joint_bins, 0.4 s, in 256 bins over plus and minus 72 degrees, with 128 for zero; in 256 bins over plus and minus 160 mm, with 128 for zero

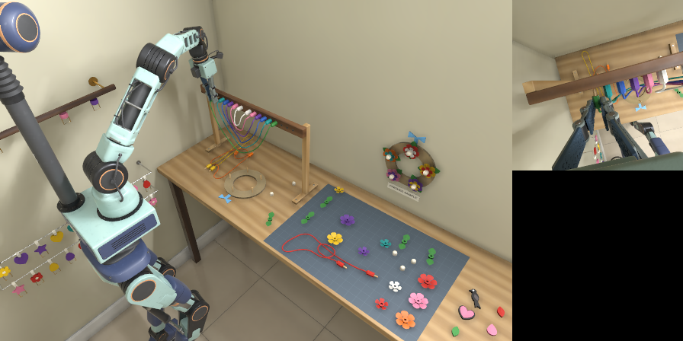R joints 7 41 46 74 -34 70 39, 606 203 351, 14 1 -99, 3 -100 -1, 14. Torso joints 408. Base. Camera -209 -976 1123, 50 58 -65, 71 -70 -7

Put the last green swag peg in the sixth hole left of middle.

127 130 127 123 127 130 127 15 128 128 128 128
